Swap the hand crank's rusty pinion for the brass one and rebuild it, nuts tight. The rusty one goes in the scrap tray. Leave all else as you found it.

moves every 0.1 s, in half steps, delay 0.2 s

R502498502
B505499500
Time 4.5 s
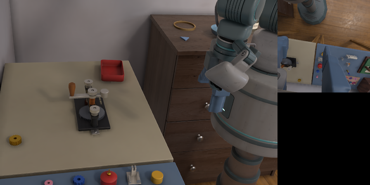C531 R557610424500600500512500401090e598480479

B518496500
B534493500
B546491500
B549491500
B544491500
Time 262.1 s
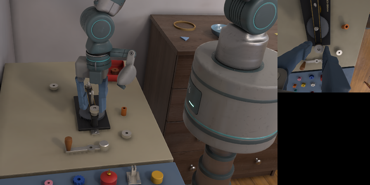C531 R487641461507600499599493490036e532499484

R460476556500480500500
R444498576500474500500
R435510588500470500500
R433512590500470500500
R433514590502470500500
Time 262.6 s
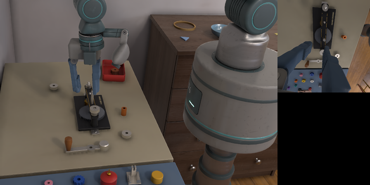C531 R479633471506600500600494503036e533496491

R433514590502468500500
R433514590502468502500
R433512590500468502500
R433514588500468502500
R435518584502470502500
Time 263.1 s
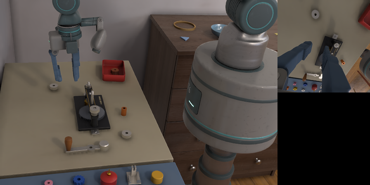C531 R461637493507600502595493531036e522504502

R452532566502478502500
R468544544502484502500
R486550520
R496544504
R502534498
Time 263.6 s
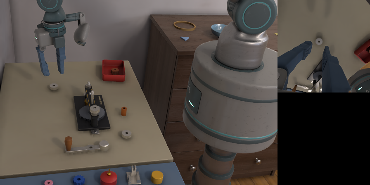C531 R447645512506600503585493551036e512515512

R502522498
R502512500
R502504500
hold
hold
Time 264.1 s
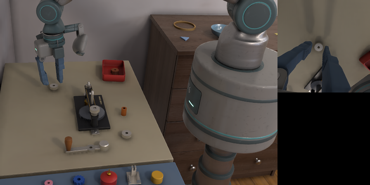C531 R446653513506600504585493552036e509520512

hold
hold
R502498498
R502498496
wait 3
R504510500
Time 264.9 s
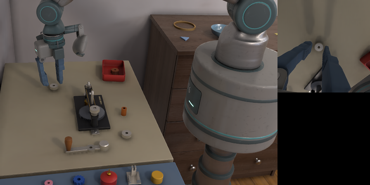C531 R446654513506600504585493552036e509520512

R504524500
R504528500
R502520500500500500496
R500508500
R500504498500500500486
R500500498
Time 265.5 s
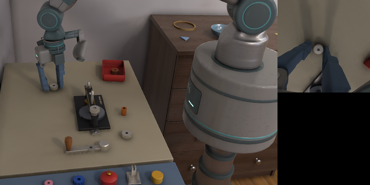C531 R446659513506600504585493552034e507524512

hold
R500498498
R500498498500500500492
hold
hold
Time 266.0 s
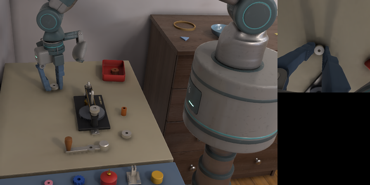C531 R446659512506600504585493552027e506524512

R502496498
R502492498
R502484500
R504476500500498500500
R514460496500492500500
R526444490500484500500
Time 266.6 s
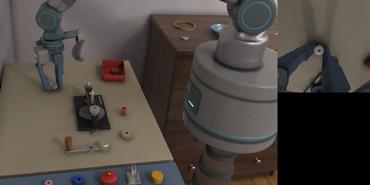C531 R445658512506600504585493552027e507524511

R548438482500470500500
R570442474500458500500
R584446471500450500500
R586448471500448500500
R582456472500450498500
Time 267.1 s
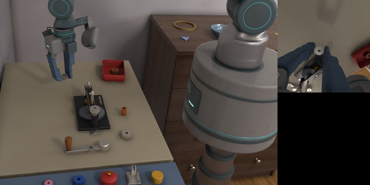C531 R457645508504600505570494572027e516511509

R572466474500454498500
R552492480500466498500
R532514488500480498500
R514520496
R504512500
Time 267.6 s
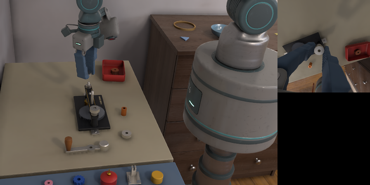C531 R474638502502600506537493592027e529497505

hold
R502500500
R502498500
hold
hold
R502498500
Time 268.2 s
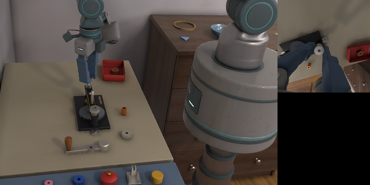C531 R475641502503600506536493593027e528498505

R502500500
R502504500
R502506500
R502508500
R502506502
R502506502
R502506500
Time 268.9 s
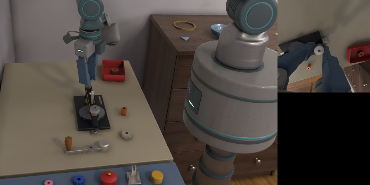C531 R475642502503600506536493593027e527499504

R502506500
hold
R502500500
hold
hold
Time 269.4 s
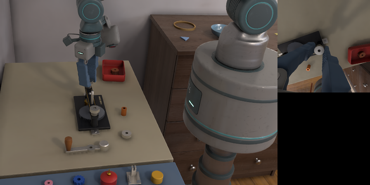C531 R475644502503600507536493593027e526500504

R506500498500544502500
R510500494500590502500
R512500490500614500500
R510500488498614500500
R508500488498616500500
R504500486498616500500
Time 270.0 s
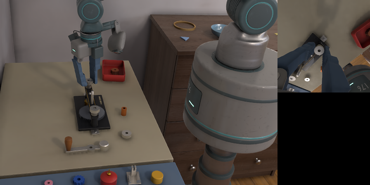C531 R477644500505600504583493556027e525500504

R502500486498616500500
R498500488498614500500
R496500488498614500500
R494500490500616500500
R492500492500616500500
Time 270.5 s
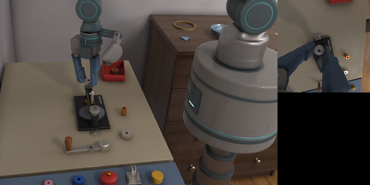C531 R477644497506600497591493459027e525500505

R490500494498616500500
R488500496498616500500
R488500500500616500500
R488500502500616500500
R488500504500614502500
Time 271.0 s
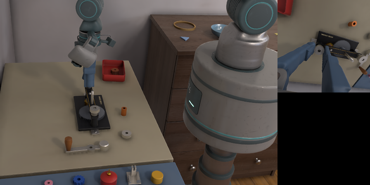C531 R474644495501600493512493401027e525500505

R490500508500614502500
R492500510500616502500
R494500512498616500500
R496500514498614500500
R498500514500614500500
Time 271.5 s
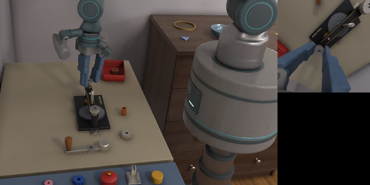C531 R471644496494600496422493438027e526500505

R502500514500616502500
R504500514500616502500
R506500514500614500500
R510500512500614500500
R510500510500608500511
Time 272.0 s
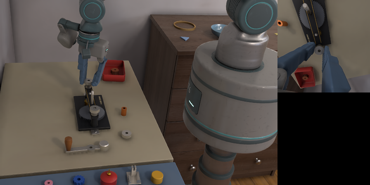C531 R470644500493600502407493535027e526500505

R506500510500570500500
R500500508502520500500
R496498500502458500500
R492498490500412500500
R492500486500390500500
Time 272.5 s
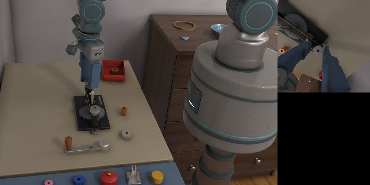C531 R471644502495600506440493580038e526500505

R494500484500386500500
R498498482500386500500
R502496482500386500500
R506496484500386502500
R508498484500386500500
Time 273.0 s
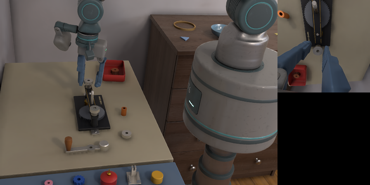C531 R469645498493600500400493495038e525500505

R512498486500386500500
R514498488498386500500
R516498492498384500500
R518498496500384500500
R520498498500386500500
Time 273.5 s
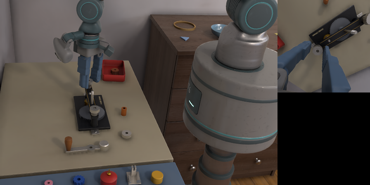C531 R471645494496600494452493413038e525500505

R520496500500386500500
R518496504500386500500
R518498508500386500500
R516498512500386500500
R514498514500386500500
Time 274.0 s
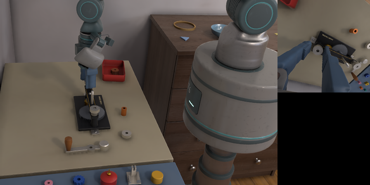C531 R476645494503600494550493414038e525500505

R510498516500386500500
R506498516502386500500
R504498518502386500500
R500498516500386500500
R496498516500386500500
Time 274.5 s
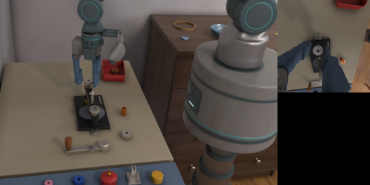C531 R478645498506600500600494498038e525500505

R494498516502386500500
R490498514502386500500
R488498510500394500482
R490498502500432500500
R496498496
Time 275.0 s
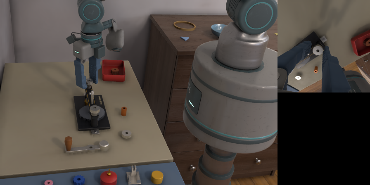C531 R476645502504600506554493584038e525500505

hold
hold
R504496498500500500500
R504496498500500500492
hold
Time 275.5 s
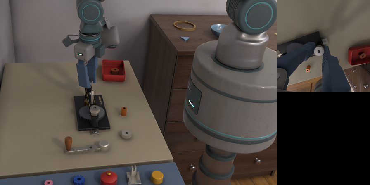C531 R475645502503600506536493593027e525501504

hold
R508496496500546500500
R512496492500592502500
R514496490500614500500
R510496488498614500500
R508496486498616500500
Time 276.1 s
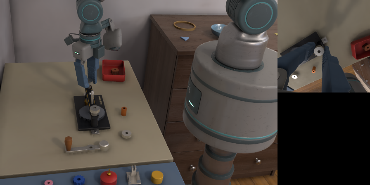C531 R476645501504600506562493578027e525501504

R506496484500614500500
R502496484500614500500
R498496484498614500500
R496496486498614500500
R492496488498614500500
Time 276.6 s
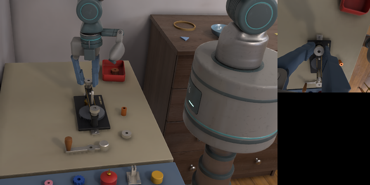C531 R477645498507600500599493487027e525501505

R490496490498614500500
R488496492500614500500
R488496496500612500500
R486496498498612502500
R486496502498614502500
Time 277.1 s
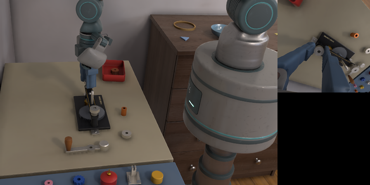C531 R475645495503600494541493409027e525501505

R486496504500614502500
R488496508500614502500
R490496510500614502500
R492496512500614500500
R494496514500614500500
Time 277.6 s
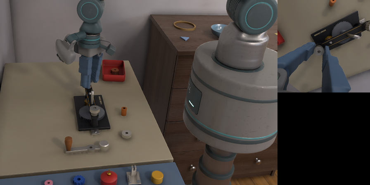C531 R472645495496600494444493418027e525500505

R498496516500614502500
R500496516500614502500
R504496516500614500500
R508496514500614500500
R510496514500614500500
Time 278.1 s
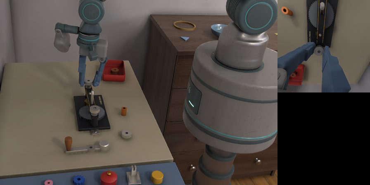C531 R470645498493600500400493505027e525500505

R512496512500606500511
R508496510502568500500
R502496508502520500500
R494498500500460500500
R490500492500412500500
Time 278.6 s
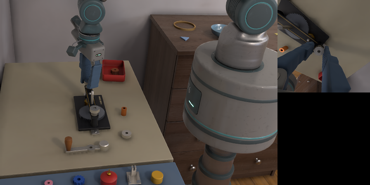C531 R471645501496600505442493581038e525500505

R492498486500388500500
R496498484500386500500
R498496484500386500500
R500498482500386502500
R504498482500386502500
